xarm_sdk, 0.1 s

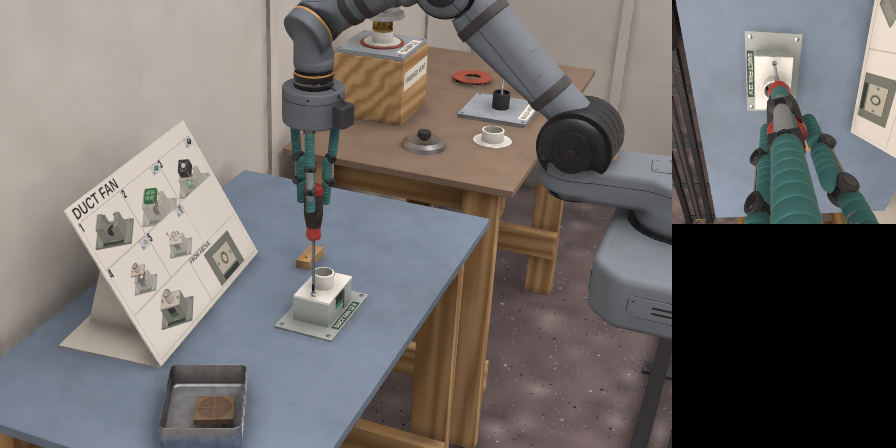R 643 -2 1065, 0 0 -100, 69 72 0, 31. Base. Camera 2 1384 1792, 35 -82 -45, -91 -40 2
arm.set_servo_cartesian([643.4, -2.3, 1064.6, 180.0, 0.1, 136.3])
arm.set_gripper_position(206)
base.move(0.0, 0.0, 0.0)

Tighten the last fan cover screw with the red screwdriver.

arm.set_servo_cartesian([643.4, -2.3, 1057.6, 180.0, 0.1, 136.3])
arm.set_gripper_position(0)
